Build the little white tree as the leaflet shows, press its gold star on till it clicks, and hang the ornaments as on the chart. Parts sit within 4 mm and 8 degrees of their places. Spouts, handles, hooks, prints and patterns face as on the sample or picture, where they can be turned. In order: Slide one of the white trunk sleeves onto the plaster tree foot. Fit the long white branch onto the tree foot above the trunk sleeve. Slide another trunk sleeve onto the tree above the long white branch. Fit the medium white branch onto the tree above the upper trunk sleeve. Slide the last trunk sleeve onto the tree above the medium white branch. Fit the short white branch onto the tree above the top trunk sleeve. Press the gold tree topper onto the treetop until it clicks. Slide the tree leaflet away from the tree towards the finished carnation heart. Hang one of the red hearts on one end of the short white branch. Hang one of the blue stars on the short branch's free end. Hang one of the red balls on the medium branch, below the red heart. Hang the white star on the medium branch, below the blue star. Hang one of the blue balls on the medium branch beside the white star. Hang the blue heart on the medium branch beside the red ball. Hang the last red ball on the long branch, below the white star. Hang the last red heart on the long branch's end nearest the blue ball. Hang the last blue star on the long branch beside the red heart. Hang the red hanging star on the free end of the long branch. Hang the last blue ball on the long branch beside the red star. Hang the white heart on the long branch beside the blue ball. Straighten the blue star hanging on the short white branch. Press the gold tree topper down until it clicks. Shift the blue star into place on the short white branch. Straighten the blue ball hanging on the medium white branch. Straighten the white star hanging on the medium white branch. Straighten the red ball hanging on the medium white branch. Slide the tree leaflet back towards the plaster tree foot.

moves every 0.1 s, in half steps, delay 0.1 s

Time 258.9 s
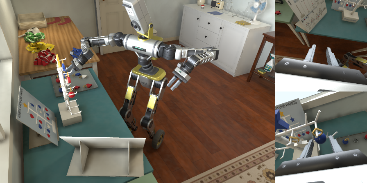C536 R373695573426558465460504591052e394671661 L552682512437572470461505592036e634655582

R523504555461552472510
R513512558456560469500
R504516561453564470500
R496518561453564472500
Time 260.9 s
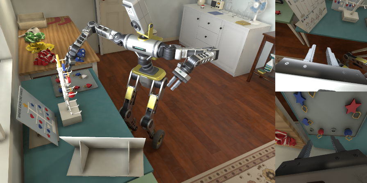C536 R351719636454588513535531412062e405647691 L552682512437572470461505592036e634655582

R462534551475578497500
R464534548477578498500
R465536546480580498500
R469534544482580497500
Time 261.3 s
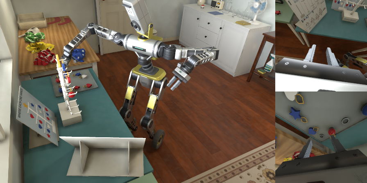C536 R342726647466592518480512403062e404650689 L552682512437572470461505592036e634655582

R473534542484580499500
R474532540486582500500
R476532537490580500500
R482530533493576500500
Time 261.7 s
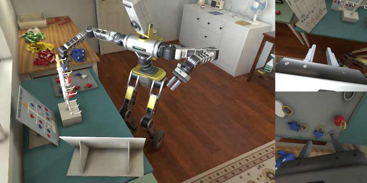C536 R336734657481595523428502431062e401657685 L552682512437572470461505592036e634655582

R487524525496564499500
R493516517497544500500
R496510509499524502500
R499504504500510500500
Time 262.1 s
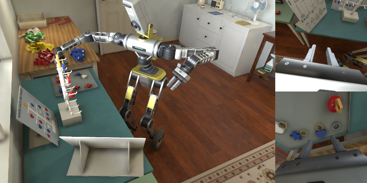C536 R333739662493597525404500471062e398664679 L552682512437572470461505592036e634655582

hold
hold
hold
R498508503500498500500
R498518506500496500500
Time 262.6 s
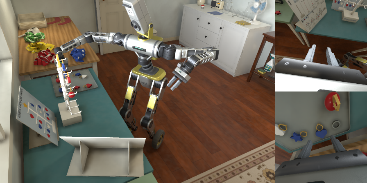C536 R333740663494597525403500476062e398665679 L552682512437572470461505592036e634655582

R499534509500494500500
R498546510500494500500
R496552512500494500500e498516486
R496552512
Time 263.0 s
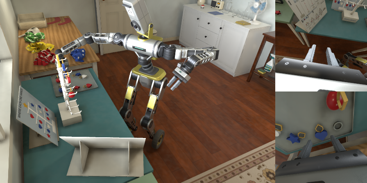C536 R333746664493597525404500472062e398667677 L552682512437572470461505592036e634655582

R496542509499498502500
R499532509
R498518506
R499510502
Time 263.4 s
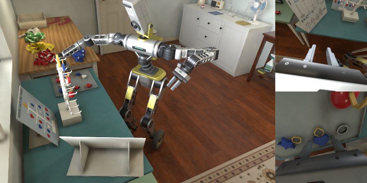C536 R332756667492597525405500470062e398671675 L552682512437572470461505592036e634655582

hold
R500500500500500500494
hold
hold
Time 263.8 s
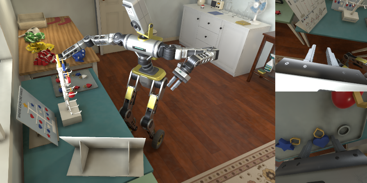C536 R332757667492597525405500470061e398672674 L552682512437572470461505592036e634655582

R500500500500500500494
hold
R500500500500500500494
hold
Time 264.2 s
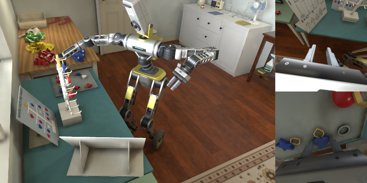C536 R332757667492597525405500470052e398672674 L552682512437572470461505592036e634655582

R500500500500500500494
hold
R500494500
R501484498500498500500
R506468492500488500500
R510456482501472498500
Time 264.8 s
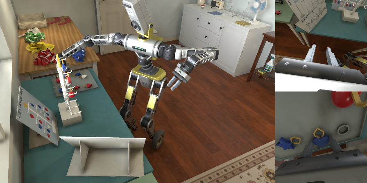C536 R332755667492597525405500470052e398671675 L552682512437572470461505592036e634655582

R521452466501450496500
R530454450501432496500
R538458439502422497500
R544462430504420498500
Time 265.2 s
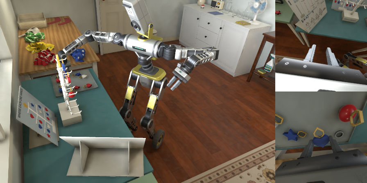C536 R336746660486597522420502439052e400662682 L552682512437572470461505592036e634655582

R547464423504418501500
R550464418506418502500
R555464414509418504500
R557464408511418505500
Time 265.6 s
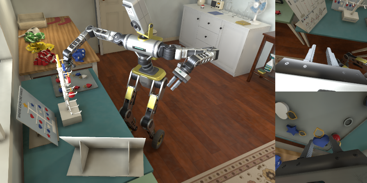C536 R346737644474596513469505405052e402654687 L552682512437572470461505592036e634655582

R559466405514420508500
R560468403515420510500
R562468401516422511500
R561468399518424513500
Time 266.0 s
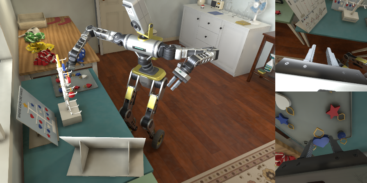C536 R358730624463593504528515405052e402655686 L552682512437572470461505592036e634655582

R562470397520428517500
R562470397521430519500
R559472398522432520500e479556432
R559472398524432522500
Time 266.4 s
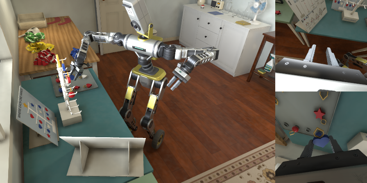C536 R372723602453588494570533437052e398665677 L552682512437572470461505592036e634655582

R559472395526434523500
R559472395528436527500
R559470395528438529500
R556472395530438531500
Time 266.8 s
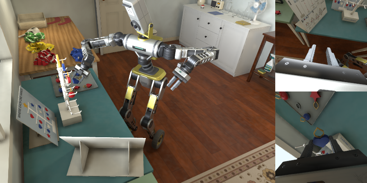C536 R385717580443581484582555484052e395677657 L552682512437572470461505592036e634654582

R554472394533440533500e508506384
R554470394536442535500
R553468393537444538500
R551468392539446539500
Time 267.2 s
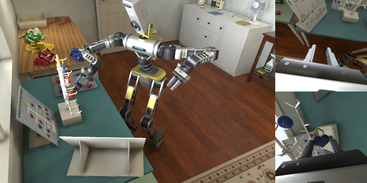C536 R397710557433570476562571533052e397679632 L552682512437572470461505592036e634655582

R548468392542448541500
R546466396544450545500
R541464399546452547500
R535464400547456548500
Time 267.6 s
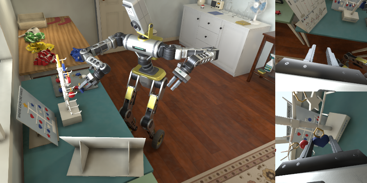C536 R407703534424556468520567572052e405674609 L552682512437572470461505592036e634655582

R530464404548460550500
R527466409549464552500e564452430
R518466418549468552500
R514466427546474547500
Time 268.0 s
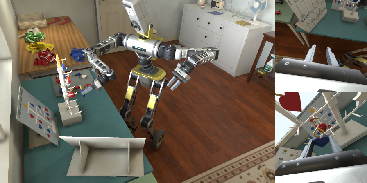C536 R414695514416539462475536590052e417664592 L552682512437572470461505592036e634655582

R508476447535482534500
R503486468521490522500
R499496487512496511500
R501500496503498502500
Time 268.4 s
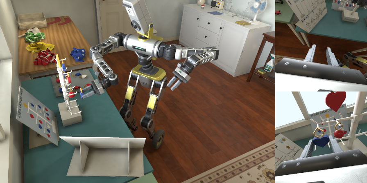C536 R416690502413526459458502591052e427659584 L552682512437572470461505592036e634654582

hold
hold
R499500502500500500500
hold
R496500499
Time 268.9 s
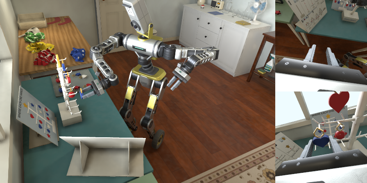C536 R416690501413525458457500590052e428659584 L552682512437572470461505592036e634654582

R492502497
R485504494
R474506489
R469510485501500498500
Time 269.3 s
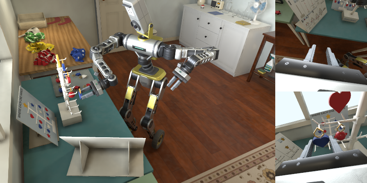C536 R414690500413525458457500590052e428659584 L552682512437572470461505592036e634654582

R469512485
R471514485
R475514487
R481514489
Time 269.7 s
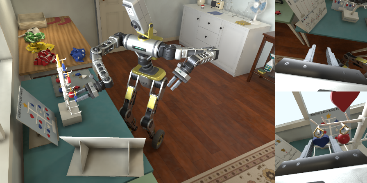C536 R407693497413526459457500590052e428661584 L552682512437572470461505592036e634654582

R487512494
R495510497
R500506500
R500504500
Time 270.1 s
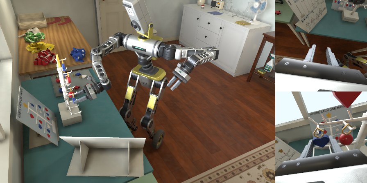C536 R405695496413526458457500590052e428662584 L552682512437572470461505592036e634654582

hold
hold
hold
hold
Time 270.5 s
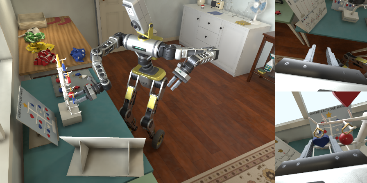C536 R405695496413526458457500590052e428663584 L552682512437572470461505592036e634654582

R500500500500500500511
hold
hold
hold
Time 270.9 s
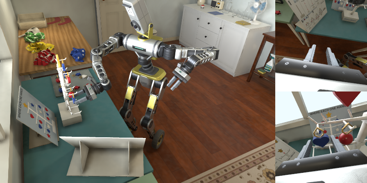C536 R405695496413526458457500590063e428663584 L552682512437572470461505592036e634654582

hold
R502498501
R508496506
R519494511
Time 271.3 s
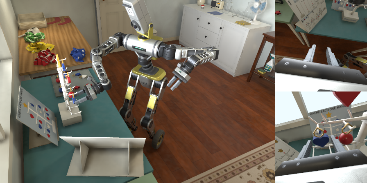C536 R405695496413526458457500590063e428663584 L552682512437572470461505592036e634654582

R527494528501502498500
R529496549501504496500
R518504576502506494500e454488531
R499516599503508492500e438490547
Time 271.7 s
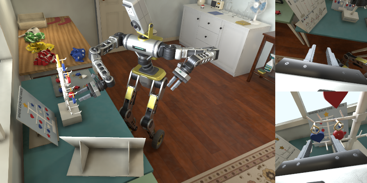C536 R411694504413528460458501591063e425661586 L552682512437572470462505592036e634654582

R480524613503508492493e429494560
R467528616501508491500
R459532615503508492500
R454532614503508492500
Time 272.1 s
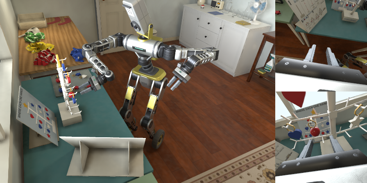C536 R406699527413534464463502593056e411660598 L552682512437572470462505592036e634655582

R450534614503508492500
R446536611502506494500
R445536610503506495500
R444536608503506495500
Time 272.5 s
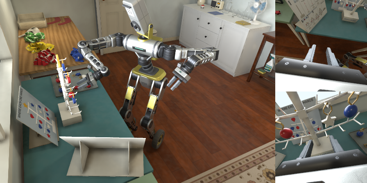C536 R395706551413539468466502594056e399662616 L552682512437572470462505592036e634655582

R444536605502506494500
R441536605502506494500e480496608
R441536605502506494500
R441538602502506494500
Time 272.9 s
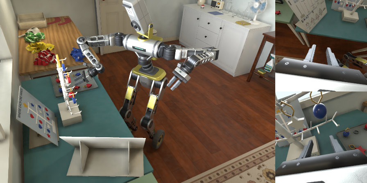C536 R383714574414543473471502596056e392662640 L552682512437572470462505592036e634655582

R439540601503506495500
R437538600503506495500
R437538600502506494500
R437538600502506494500
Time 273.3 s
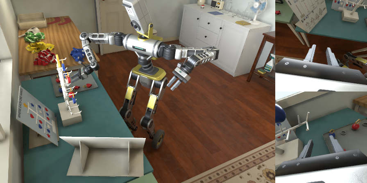C536 R370722595415547477475501597056e393662664 L552682512437572470462505592036e634654582

R434538598502506494500
R432540597502506494500
R434542595502506494500
R432544594503506492500
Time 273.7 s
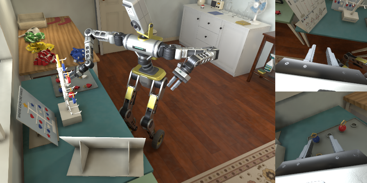C536 R356731616416551481479501598056e400660683 L552682512437572470461505592036e634654582

R431544591503506492500
R433544585503506492500
R445538569502506494500
R460526547501506496500
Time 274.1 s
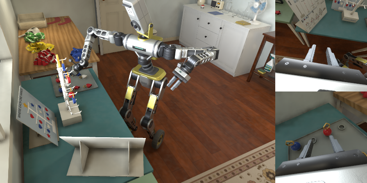C536 R341740635418556486483500599056e404658690 L552682512437572470461505592036e634654582

R477514526502504497500
hold
hold
R501500498
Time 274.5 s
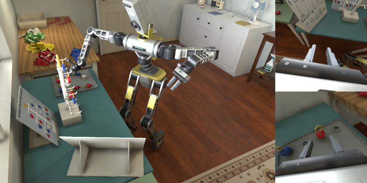C536 R337743640419557488486500599056e404658690 L552682512437572470461505592036e634654582

hold
R496502499
R490506498
R479516495500504500500
R469526493500506500500
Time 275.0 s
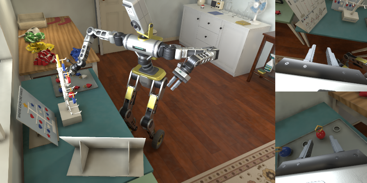C536 R336744640419557488486500599056e403659689 L552682512437572470461505592036e634654582

R460530491500506500500
R459532493500504500500
R463528494500504500500
R469522495
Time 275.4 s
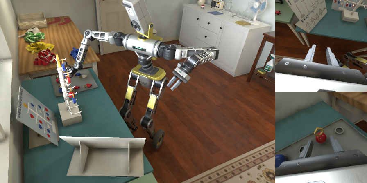C536 R328750638418557492489500599056e399662680 L552682512437572470461505592036e634654582

R480516498
R490508500
R494502501
hold
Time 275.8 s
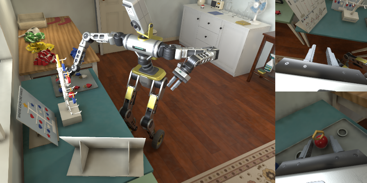C536 R323753638418557492491500600056e397664675 L552682512437572470461505592036e634654582

R500500500500500500496
hold
R500500500500500500496
hold
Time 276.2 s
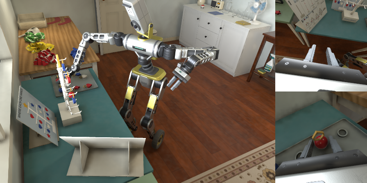C536 R323753638418557492491500600052e397664675 L552682512437572470461505592036e634654582

R500500500500500500496
hold
R500500500500500500496
hold
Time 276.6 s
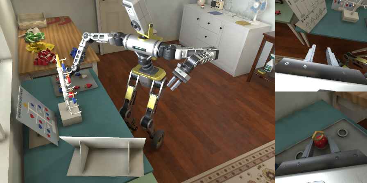C536 R323753638418557492491500600044e397665675 L552682512437572470461505592036e634654582

R500500500500500500496
hold
R500496500500500500496
R500490500
R503472495
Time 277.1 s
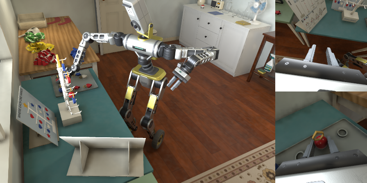C536 R323753638418557492491500600040e397664675 L552682512437572470461505592036e634654582

R512448486
R528434471
R549432451
R567440432
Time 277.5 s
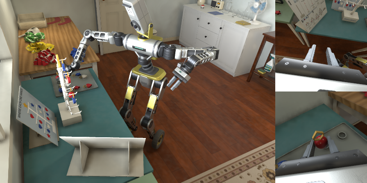C536 R326744635419557492491500600039e399661681 L552682512437572470461505592036e634654582

R578452423
R584464418
R585472413
R586478411
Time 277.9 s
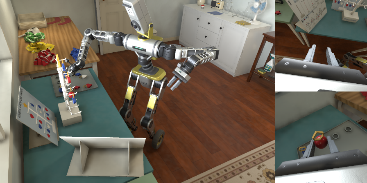C536 R342733619418557492491500600039e399660681 L552682512437572470461505592036e634654582

R586484411
R586488411e474514411
R586490409e476508398
R583490406
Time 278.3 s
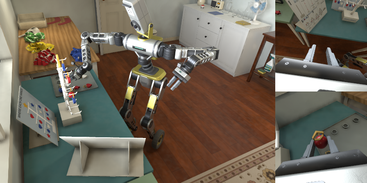C536 R361729600418557492491500600039e394663666 L552682512437572470461505592036e634654582

R579492404
R576492402
R571494398498500499500
R561494396
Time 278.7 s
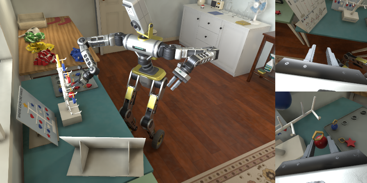C536 R378727579418557492491500600039e392666642 L552682512437572470461505592036e634654582

R546492393
R531492407
R515494433
R504496463e513494468
